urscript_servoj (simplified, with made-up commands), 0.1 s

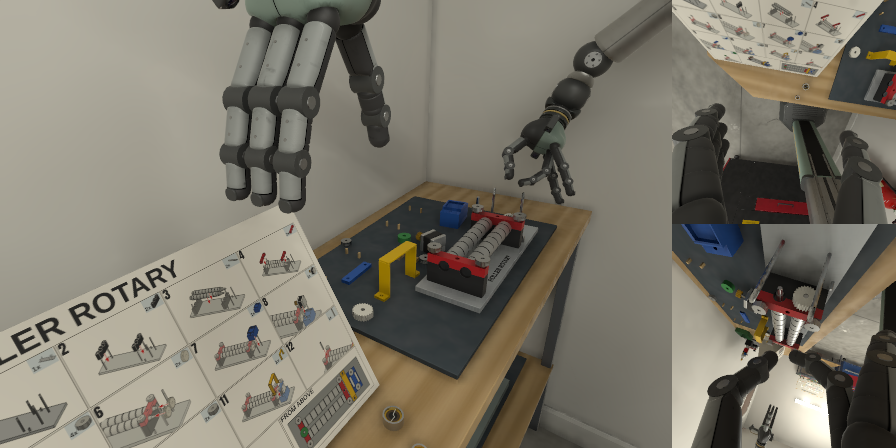R joints 70 93 -113 97 -24 42 -90, 374 -415 170, 25 73 -64, -92 -2 -38, 12, tips 0 -16 145, 23 98 133, 0 13 146, -23 103 129. L joints 136 51 -124 133 -74 22 -104, 399 247 394, 0 0 -100, -1 -100 0, 126, tips 0 76 145, 23 -74 147, 0 -74 146, -23 -74 146. Torso joints 935. Base. Camera 227 489 473, 52 -74 -43, -83 -55 -6
right: servoj([1.2151, 1.6185, -1.9663, 1.7010, -0.4252, 0.7295, -1.5692])
right: rq_move(231)
right: set_thumb([0.000, -0.016, 0.145])
right: set_index([0.023, 0.098, 0.133])
right: set_middle([0.000, 0.013, 0.146])
right: set_ring([-0.023, 0.103, 0.129])
left: servoj([2.3752, 0.8954, -2.1653, 2.3221, -1.2934, 0.3913, -1.8151])
left: rq_move(0)
left: set_thumb([0.000, 0.076, 0.145])
left: set_index([0.023, -0.074, 0.147])
left: set_middle([0.000, -0.074, 0.146])
left: set_ring([-0.023, -0.074, 0.146])
set_torso([0.935])
set_base([0.000, 0.000, 0.0000])

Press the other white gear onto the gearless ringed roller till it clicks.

right: servoj([1.2142, 1.6204, -1.9662, 1.7032, -0.4252, 0.7289, -1.5699])
right: rq_move(230)
right: set_index([0.023, 0.103, 0.129])
right: set_middle([0.000, 0.014, 0.147])
left: set_index([0.023, -0.073, 0.147])
left: set_middle([0.000, -0.073, 0.147])
